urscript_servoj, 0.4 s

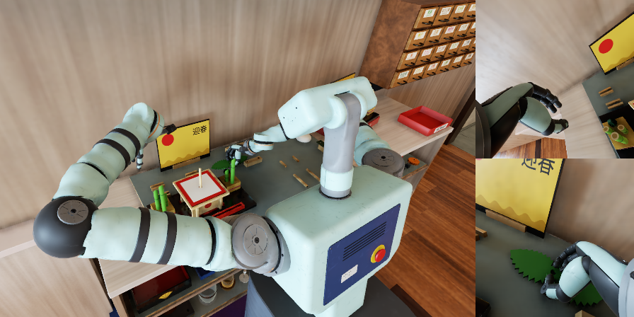R joints 100 51 -103 96 -149 38 -74, 620 -64 810, 4 45 -89, 100 -6 1, 9, tips 15 23 90, 15 52 91, 5 37 62. L joints 145 98 -115 121 -125 90 -136, 498 331 1055, 0 0 -100, -94 -34 0, 22, tips 13 -22 105, 20 -57 105, 5 -57 105. Torso joints 163. Base. Camera -179 444 1584, 65 -45 -62, -53 -84 5
servoj([1.7407, 0.8909, -1.8014, 1.6733, -2.5999, 0.6589, -1.2981]) # right
rq_move(227) # right
set_thumb([0.015, 0.023, 0.090]) # right
set_index([0.015, 0.052, 0.091]) # right
set_middle([0.005, 0.037, 0.062]) # right
servoj([2.5338, 1.7114, -2.0010, 2.1175, -2.1782, 1.5652, -2.3757]) # left
rq_move(185) # left
set_thumb([0.013, -0.022, 0.105]) # left
set_index([0.020, -0.057, 0.105]) # left
set_middle([0.005, -0.057, 0.105]) # left
set_torso([0.163])
set_base([0.000, 0.000, 0.0000])

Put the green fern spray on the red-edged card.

servoj([1.7672, 0.9035, -1.8045, 1.6897, -2.5722, 0.6658, -1.3130]) # right
rq_move(238) # right
set_thumb([0.015, 0.024, 0.090]) # right
set_index([0.016, 0.049, 0.090]) # right
set_middle([0.005, 0.037, 0.057]) # right
servoj([2.5350, 1.7128, -2.0007, 2.1191, -2.1788, 1.5668, -2.3762]) # left
rq_move(186) # left
